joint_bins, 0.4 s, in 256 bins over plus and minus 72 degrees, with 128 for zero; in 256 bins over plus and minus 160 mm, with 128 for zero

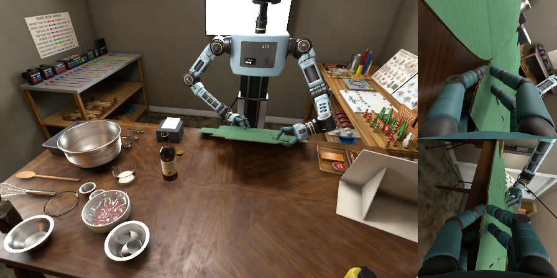R joints -3 46 -72 103 -122 -36 134, 303 -23 869, 69 72 -8, -4 15 99, 0, tips 19 -7 131, 19 5 130, -19 6 131, -19 -7 131. L joints 30 29 -22 71 94 -78 62, 540 138 963, 9 -87 -49, -57 -45 69, 0, tips 19 10 128, 19 -4 130, -19 -3 129, -19 12 131. Torso joints 793. Base. Camera 1476 -7 1581, -81 -17 -56, -20 98 -1

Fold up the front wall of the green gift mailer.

116 136 148 153 190 156 98 0 128 128 128 128 130 129 128 128 128 128 128 128 120 127 132 131 129 135 109 0 128 129 128 128 129 127 128 128 128 128 128 128 128 128 128 128
